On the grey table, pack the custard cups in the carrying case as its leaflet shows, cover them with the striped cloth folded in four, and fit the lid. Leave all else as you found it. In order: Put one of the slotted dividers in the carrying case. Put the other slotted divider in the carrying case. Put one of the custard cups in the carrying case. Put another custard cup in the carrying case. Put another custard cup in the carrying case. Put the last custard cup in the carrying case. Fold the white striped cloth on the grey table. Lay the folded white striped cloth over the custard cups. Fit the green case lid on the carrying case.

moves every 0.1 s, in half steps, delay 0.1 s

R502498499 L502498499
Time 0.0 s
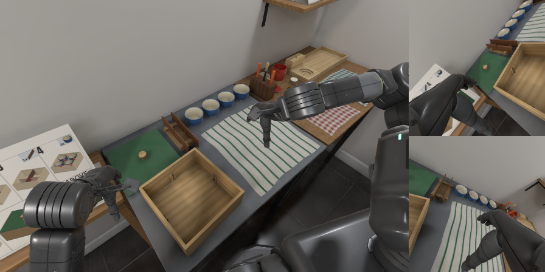C548 R541616357500600500473500596096t515488623i521606624m504606625r487607622l472604602e623576357 L439623307500600500527500404096t515512623i521394624m504394625r487393622l472396602e440626225

R503494498 L502494499
R503484498e499488496 L503484498e500494503
R503470498501500502500e501474492 L503468498501500502500e501482504
R503456498e502460486 L503456498e503468500
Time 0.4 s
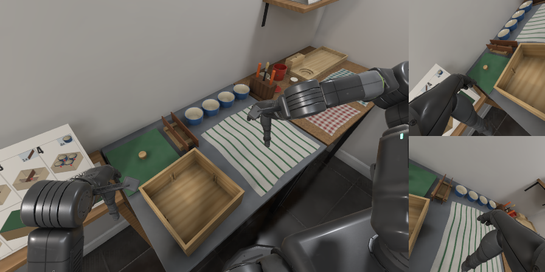C548 R541614357500600500473500596096t515488623i521606624m504606625r487607622l472604602e623575357 L439621306500600500527500404096t515512623i521394624m504394625r487393622l472396602e440625226

R504448495e502452483 L505448496e503456498
R503442498e502448483 L503442498e500446497
R503440500e501446484 L502438499e499442498
R503446500e501448484 L501444502e499446496
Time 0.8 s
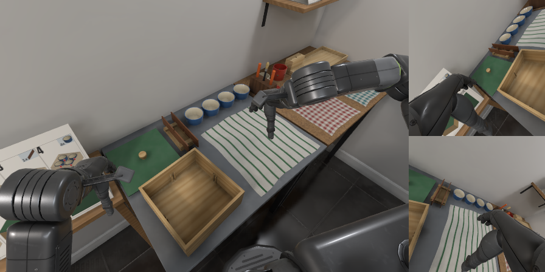C548 R541603356500600500473499596096t515488623i521606624m504606625r487607622l472604602e624566354 L439610306500600500527501404096t515512623i521394624m504394625r487393622l472396602e440616226

R503454500e500452487 L503452500e501452494
R503458500e500456490 L503458500e502458493
R501454502e500454490 L503452500e502452496
R503452500e500452490 L503452500e502452496
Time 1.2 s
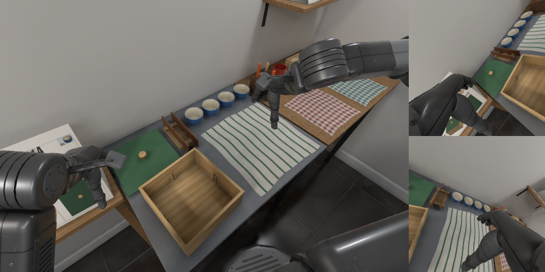C548 R541594356500600500473500596096t515488623i521606624m504606625r487607622l472604602e625556351 L439600306500600500527500404096t515512623i521394624m504394625r487393622l472396602e440605225

R503454500e500452490 L503452500e502452496
R503454500e498452491 L501452502e500452497
R501454502e498454491 L501454502e502454499
R501458502e498456494 L501456502e502458499
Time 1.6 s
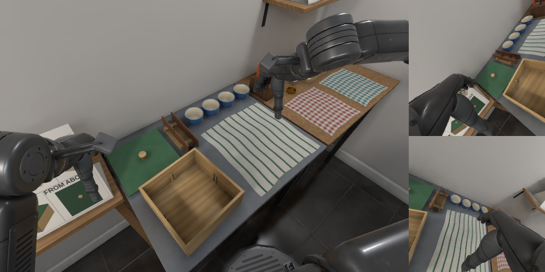C548 R541583357500600500473500596096t515488623i521606624m504606625r487607622l472604602e626544348 L439590306500600500527500404096t515512623i521394624m504394625r487393622l472396602e440592224

R503458500e498456494 L503456500e502458499
R503456500e498458494 L503454500e501458502
R503458500e498460497 L503458500e501462502
R501464502e496462498 L503462500e502468503
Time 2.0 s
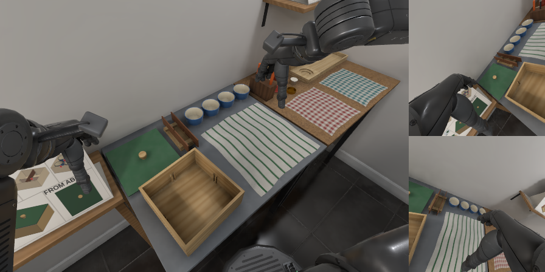C548 R541576357500600500473500596096t515488623i521606624m504606625r487607622l472604602e626538348 L439582306500600500527500404096t515512623i521394624m504394625r487393622l472396602e440585224

R501470502e497464500 L503468500e504476505
R503480500e497474500 L503478500e503486508
Le503498508
L503498500
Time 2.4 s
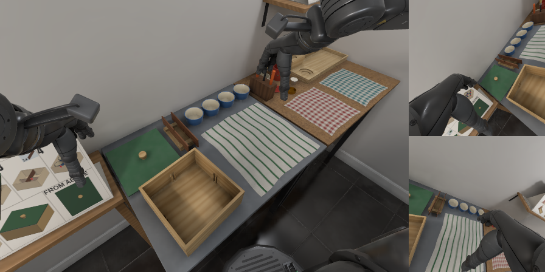C548 R541571357500600500473500596096t515488623i521606624m504606625r487607622l472604602e626531347 L439577306500600500527500404096t515512623i521394624m504394625r487393622l472396602e441580225

L502496499500500500500
hold
hold
L503496500
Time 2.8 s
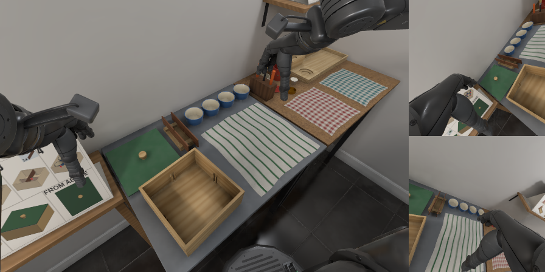C548 R541571357500600500473500596096t515488623i521606624m504606625r487607622l472604602e626531347 L439577306500600500527500404096t515512623i521394624m504394625r487393622l472396602e441581225

E488502
E462506
E429511
E400515
E384518
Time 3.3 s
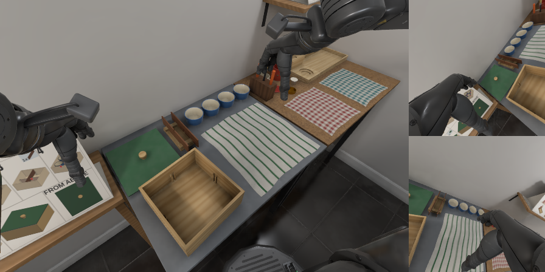C548 R541571357500600500473500596096t515488623i521606624m504606625r487607622l472604602e626530347 L439577307500600500527500404096t515512623i521394624m504394625r487393622l472396602e441580225

E387518
E406515
E440509
hold
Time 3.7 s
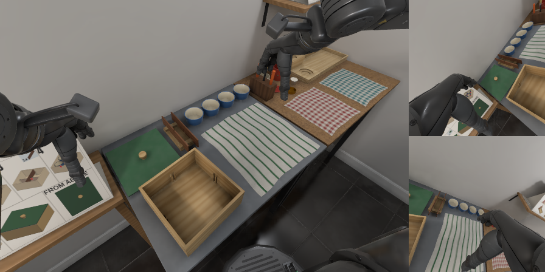C548 R541571357500600500473500596096t515488623i521606624m504606625r487607622l472604602e626530347 L439577307500600500527500404096t515512623i521394624m504394625r487393622l472396602e441580225

hold
hold
hold
hold
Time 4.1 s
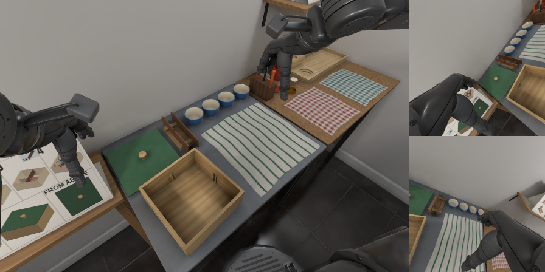C548 R541571357500600500473500596096t515488623i521606624m504606625r487607622l472604602e626530347 L439577307500600500527500404096t515512623i521394624m504394625r487393622l472396602e441580225

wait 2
B504498507
B512494521
R503500503498500500500 B522490538
R503502511498500500500 B530488551
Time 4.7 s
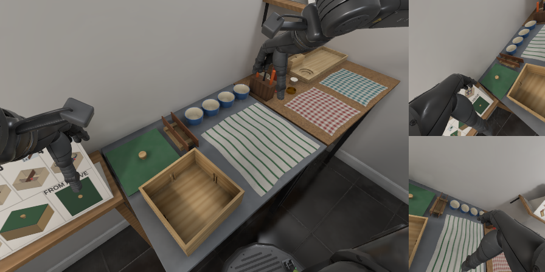C548 R537570358500600501469499595096t515488623i521606624m504606625r487607622l472604602e624530351 L437577303500600501531501405096t515512623i521394624m504394625r487393622l472396602e442580224

B537485561
B540484566
B541483569
B540484568
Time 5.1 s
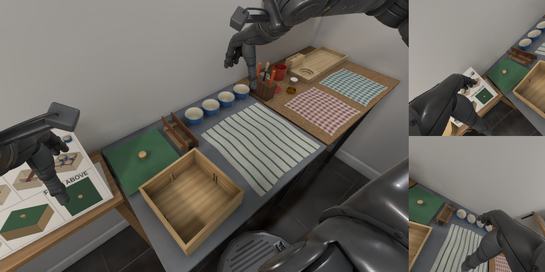C548 R519571368500600500452500588096t515488623i521606624m504606625r487607622l472604602e607531375 L431577296500600500548500412096t515512623i521394624m504394625r487393622l472396602e450580218

B536486562
B531488554
B523490540
B514494524
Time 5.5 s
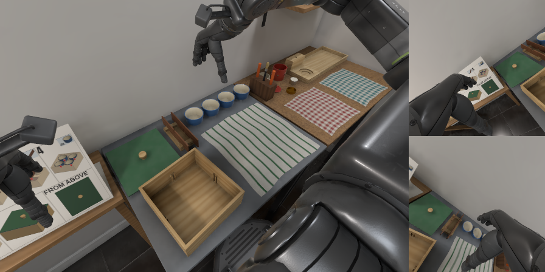C548 R500571373500600500437500578096t515488623i521606624m504606625r487607622l472604602e584530396 L427577286500600500563500422096t515512623i521394624m504394625r487393622l472396602e461581213

hold
hold
hold
hold
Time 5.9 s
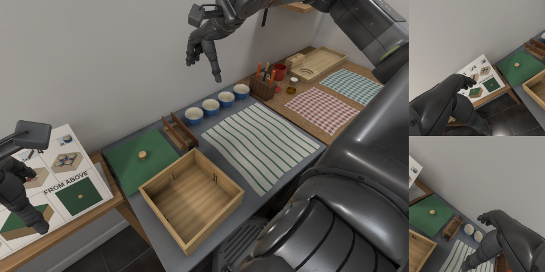C548 R498570372500600500435500576096t515488623i521606624m504606625r487607622l472604602e579530400 L427577284500600500565500424096t515512623i521394624m504394625r487393622l472396602e463581212

hold
hold
hold
L503498500
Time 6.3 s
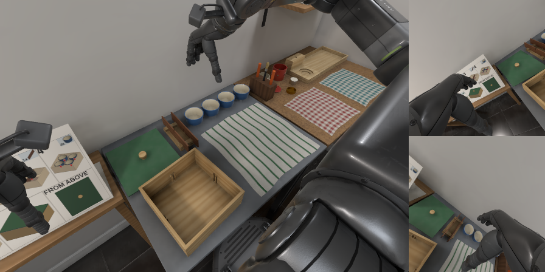C548 R498571373500600500435500576096t515488623i521606624m504606625r487607622l472604602e579530400 L427577284500600500565500424096t515512623i521394624m504394625r487393622l472396602e463580211

hold
hold
hold
L505506506500506500500
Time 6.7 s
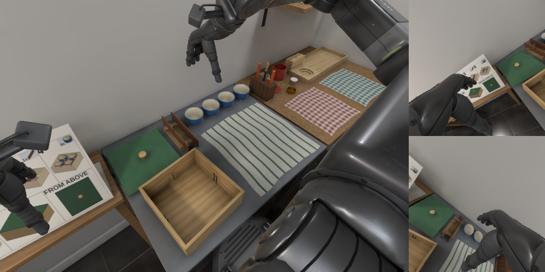C548 R498571373500600500435500576096t515488623i521606624m504606625r487607622l472604602e579530400 L427577284500600500565500424096t515512623i521394624m504394625r487393622l472396602e463580212

L506516512500514500500
L505528516500522500500
L506534519500530500500
L507538520500534500500
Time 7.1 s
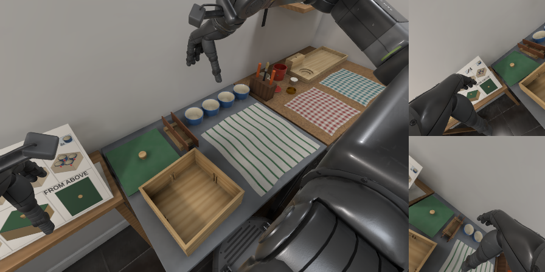C548 R498571373500600500435500576096t515488623i521606624m504606625r487607622l472604602e579530400 L427581286500600500556500417096t515512623i521394624m504394625r487393622l472396602e463583212

L509536522500536500500
L509534522500538500500
L507532520502538501500
L507532518502538501500
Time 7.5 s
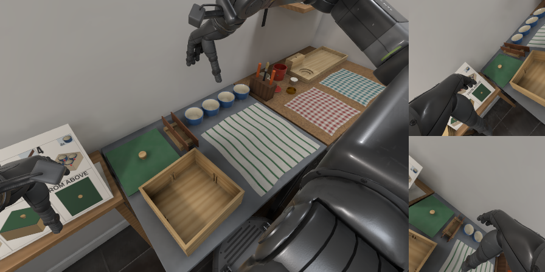C548 R498571373500600500435500576096t515488623i521606624m504606625r487607622l472604602e579530400 L428589291500600500533500406096t515512623i521394624m504394625r487393622l472396602e464587213

L507532518500538500500
L508532519500538500500
L507532520500538500500
L507532520500538500500
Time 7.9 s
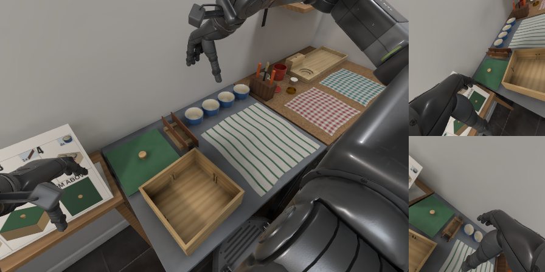C548 R498571373500600500435500576096t515488623i521606624m504606625r487607622l472604602e579530400 L429596294500600500507500400096t515512623i521394624m504394625r487393622l472396602e463588215

L506532519500538500500
L508534519502536501500
L507536520502536501500
L507536520500534500500
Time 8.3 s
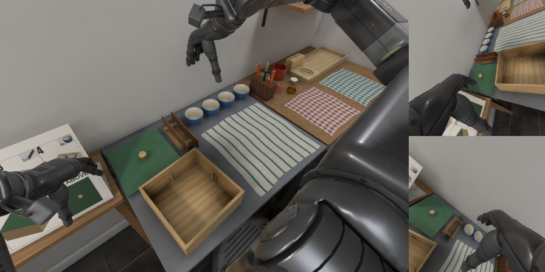C548 R498571373500600500435500576096t515488623i521606624m504606625r487607622l472604602e579530400 L430604298500600500480500402096t515512623i521394624m504394625r487393622l472396602e462590219

L507534520500532500500
L508528516500526500500
L508522513500518500500
L505510506
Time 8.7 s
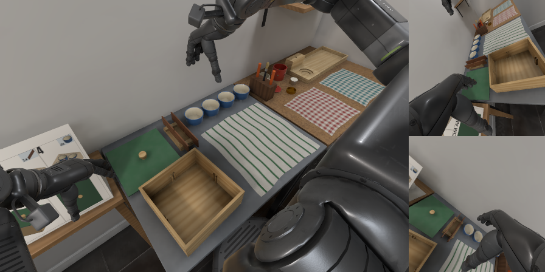C548 R498571373500600500435500576096t515488623i521606624m504606625r487607622l472604602e579530400 L431611302500600500460500408096t515512623i521394624m504394625r487393622l472396602e460592225

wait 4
L503496500
hold
L506496499
hold
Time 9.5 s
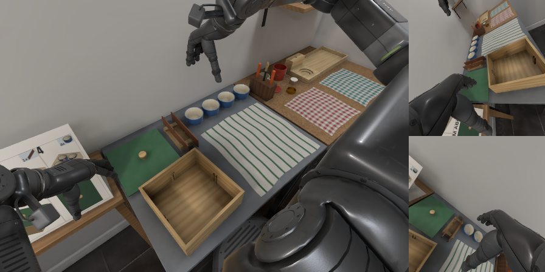C548 R498571373500600500435500576096t515488623i521606624m504606625r487607622l472604602e579530400 L431612303500600500458500409096t515512623i521394624m504394625r487393622l472396602e460593226

L503496500
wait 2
R504500498
R505502496494500501500
R507506490490500500500
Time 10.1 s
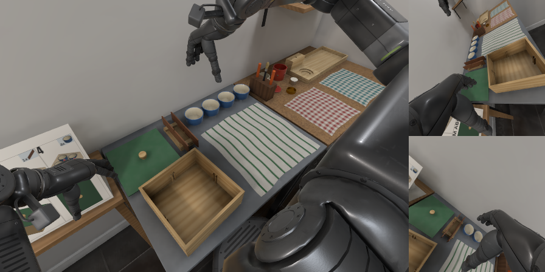C548 R498571373500600500435500576096t515488623i521606624m504606625r487607622l472604602e579530400 L431611302500600500458500409096t515512623i521394624m504394625r487393622l472396602e460593226

R508510486483500500500e506506505
R508516479477500500500e508506506
R509518474471502498500e511508508
R513518467466502499500e514512511
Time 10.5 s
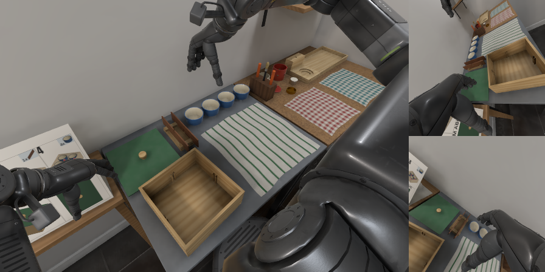C548 R498573370500599489435508575096t515488623i521606624m504606625r487607622l472604602e580532402 L431611302500600500458500409096t515512623i521394624m504394625r487393622l472396602e460593226

R516518462460502500500e516518512
R518514456453504499500e519520514
R520510450447508497500e521524516
R518502446441510498500e524522515
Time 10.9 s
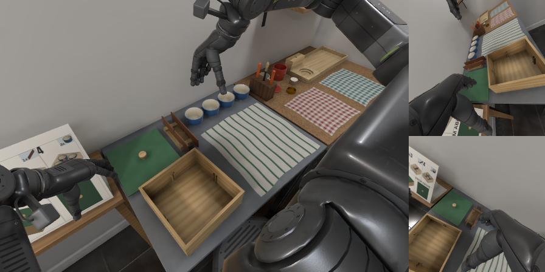C548 R501577361501593462436529571096t515488623i521606624m504606625r487607622l472604602e584535404 L431611302500600500458500409096t515512623i521394624m504394625r487393622l472396602e460593226

R518496443437512497500e526524515
R518484443431516498500e532528517
R518472446426520495500e532534517
R515458451422524494500e534532515
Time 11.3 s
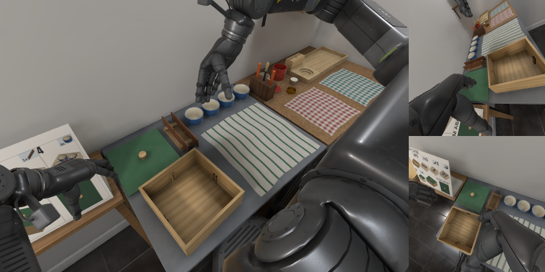C548 R504576348497568427443559557096t515488623i521606624m504606625r487607622l472604602e589540407 L431612302500600500458500409096t515512623i521394624m504394625r487393622l472396602e460593226

R510446460416528492500e541532516
R506436475413532489500e540532513
R502428491411536485500e543536513
R494420511408538483500e544536511
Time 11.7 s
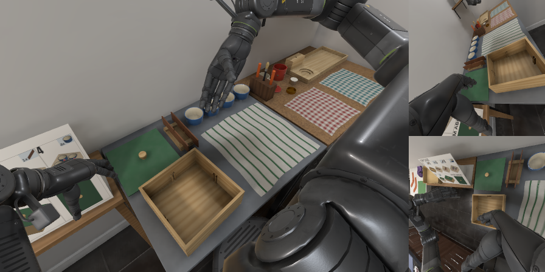C548 R505564339482518403455586524096t515488623i521606624m504606625r487607622l472604602e597546410 L431611302500600500458500409096t515512623i521394624m504394625r487393622l472396602e460593226

R490418533406542482500e548536509
R487424558404544478500e552536507 Le500496497
R484432581399546474500e554534505
R483450605397548470500e556534502
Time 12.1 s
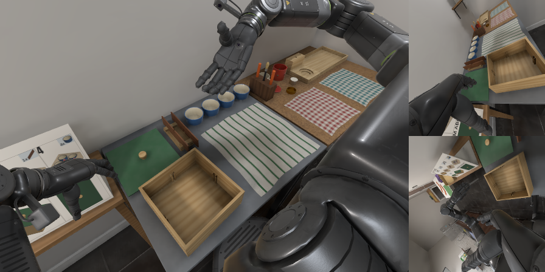C548 R501546345454462420468591475096t515488623i521606624m504606625r487607622l472604602e607553412 L431611303500600500458500409096t515512623i521394624m504394625r487393622l472396602e460592225

R486466625400550467500e556534499
R491490641401552465500e558532496
R499516654401552465500e559528495
R510538666404554465500e562526491
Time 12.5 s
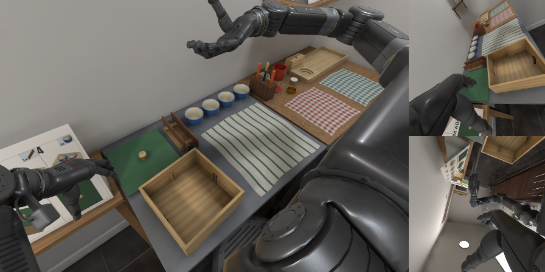C548 R496538372423439480469563429096t515488623i521606624m504606625r487607622l472604602e618560412 L431611302500600500458500409096t515512623i521394624m504394625r487393622l472396602e460593225

R527566670407556465500e564528488
R545580669412558464500
R564602664416558462500
R583610653422556464500e567516478
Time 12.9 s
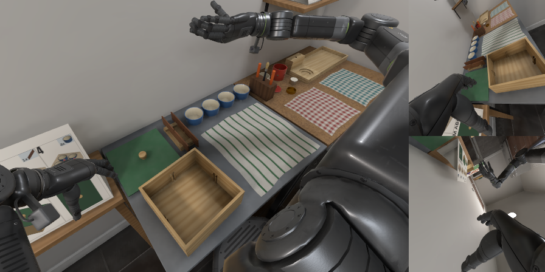C548 R500551409416470546448521417096t515488623i521606624m504606625r487607622l472604602e631564410 L431611302500600500458500409096t515512623i521394624m504394625r487393622l472396602e460593225

R601618639428556463500e566514475
R618624619432552461500e566508472
R630620596436548462500e564500471
R636610572439544464500e560496470
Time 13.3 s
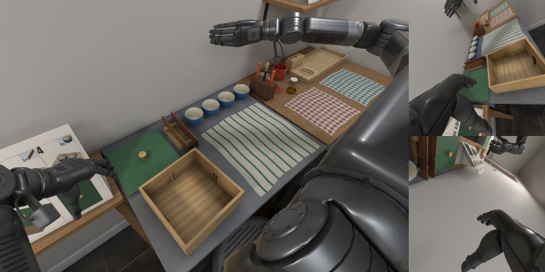C548 R520577439440523577421500438096t515488623i521606624m504606625r487607622l472604602e645566405 L431611303500600500458500409096t515512623i521394624m504394625r487393622l472396602e460592225

R638602549441540465500e556494469
R637590528443534469500e555490467
R631576509445528473500e550486467
R625562494446524475500e547484468
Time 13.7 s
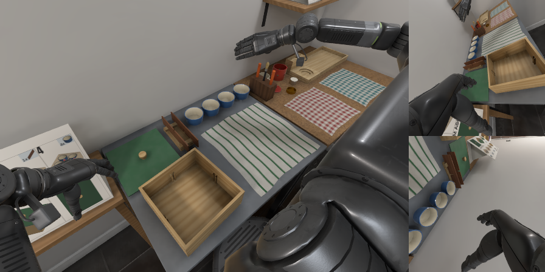C548 R550600450472565571407500463096t515488623i521606624m504606625r487607622l472604602e657565399 L432611303500600500458500409096t515512623i521394624m504394625r487393622l472396602e460593225

R613548480448520479500
R602534472452516484500
R592524464455514486500
R581514463458510489500
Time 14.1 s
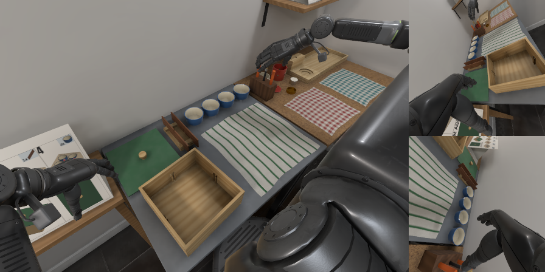C548 R574612446492589545403503476096t515488623i521606624m504606625r487607622l472604602e666562392 L432611303500600500458500409096t515512623i521394624m504394625r487393622l472396602e460593225

R569506462462508491500
R557498465466508495500
R550494467470506497500
R542492471474504498500
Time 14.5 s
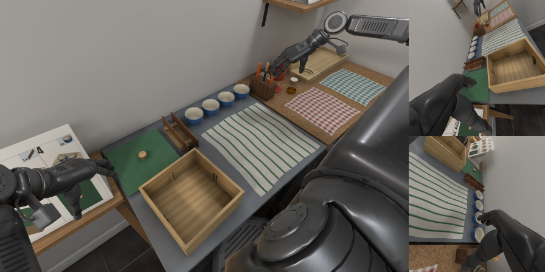C548 R589614437500598520402503481096t515488623i521606624m504606625r487607622l472604602e671558386 L432611302500600500458500409096t515512623i521394624m504394625r487393622l472396602e460593225

R535492474478502499500
R527490478483502500500
R519490484487502500500e506486489
R513492490490502500500
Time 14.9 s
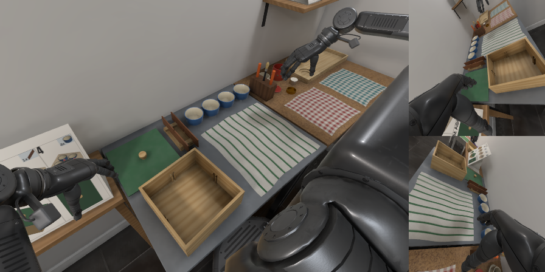C548 R597613431500600505401501483096t515488623i521606624m504606625r487607622l472604602e674556383 L432611302500600500458500409096t515512623i521394624m504394625r487393622l472396602e460593225

R508496493
R502498497497500500500
hold
hold
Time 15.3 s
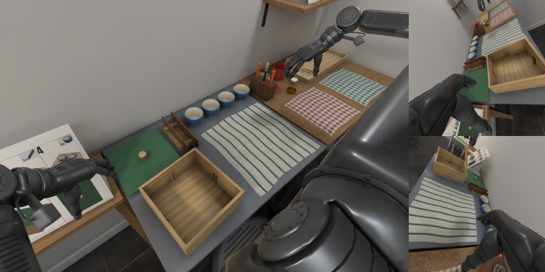C548 R599612429500600500401500484096t515488623i521606624m504606625r487607622l472604602e675554382 L432611302500600500458500409096t515512623i521394624m504394625r487393622l472396602e460592225

hold
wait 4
L508504516500504500500t500495501i500505501m500505500r500505500l500503502
L516508535502506501500t500490501i500510501m500511500r500511500l500508504
R499498502 L527514560502510501500t500489501i500512501m500512500r500512500l500509505
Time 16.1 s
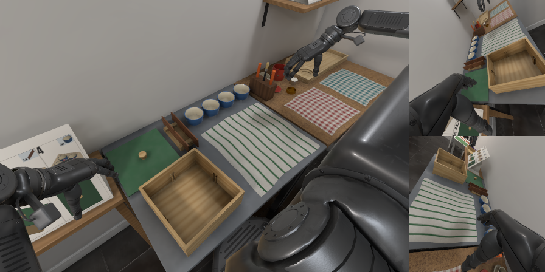C548 R599612429500600500401500484096t515488623i521606624m504606625r487607622l472604602e675555382 L433612304500600500457500410096t515510624i521397625m504396625r488396622l472397603e459594228

L533518580502514501500t500487500i500512500m500512500r500512500l501508504
L540522593504520501500t500488500i500511500m500512500r500512500l501507503
L542522597504522501500t500488500i500511500m500512500r500512500l501509502
L542524600504524501500t500487500i500512500m500512500r500512500l500511502
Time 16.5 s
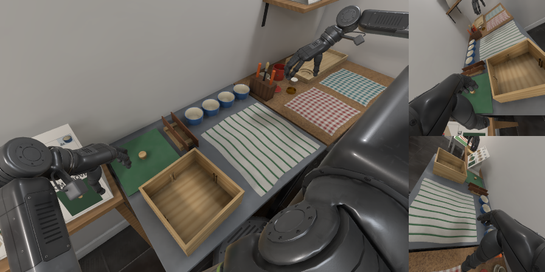C548 R598612429500600500401500484096t515488623i521606624m504606625r487607622l472604602e675555382 L439615318499600502449501414070t515496624i521411625m504410625r488410622l472406608e458598238

L542524600506526502500t500488500i500512500m500512500r500512500l500512500
L542524600507526500500t500490500i500512500m500512500r500512500l500512500
L544522598507526500500t500491500i500512500m500512500r500512500l500511500
L544524598507526500500t500491500i500506500m500505500r500505500l500506500
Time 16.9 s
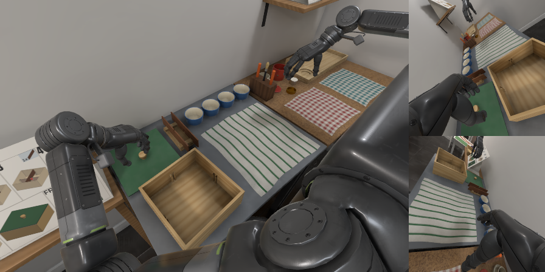C548 R598612429500600500401500484096t515488623i521606624m504606625r487607622l472604602e675555382 L447620339500600505435504424042t515482624i521425626m504425625r488425622l473421609e458602256

L544524598506526502500t500497500i500505500m500505500r500505500l500505500
L544524598506526502500t500497500l500504500
L544522598506526502500i500503499m500502499
L544524598506524499500t501490498i500506499m500503499
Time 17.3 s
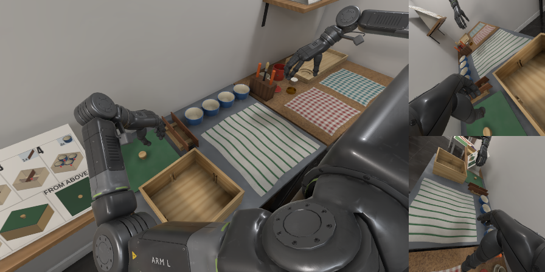C548 R598612430500600500401500484096t515488623i521606624m504606625r487607622l472604602e675555382 L456625359500600509422506438028t515475624i521433626m504433625r488432622l473429609e461603276

L542526594504520501500t500499500i500501500m500501500
L540540590504518501500t500494499i500502500m500502500
L535554579506516502500t499503501i500497501m500499501
L527572560504510501500i500497500
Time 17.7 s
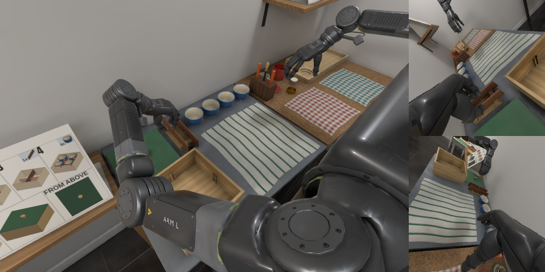C548 R598612430500600500401500484096t515488623i521606624m504606625r487607622l472604602e675555382 L465632379502599511413507451020t515471624i521436625m504435625r488433622l473431609e467600295

L518578539
L510566517
L502548504
L498524499
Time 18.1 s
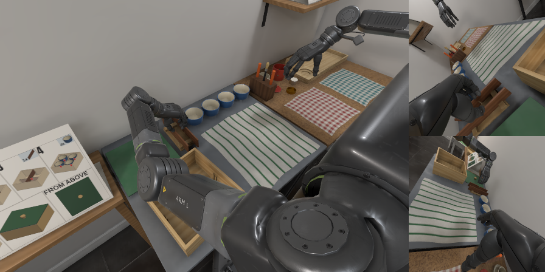C548 R598612430500600500401500484096t515488623i521606624m504606625r487607622l472604602e675555382 L470646389502599512411508455024t515472624i521434625m504434626r488433622l473431609e474599305

hold
hold
hold
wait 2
L498498496
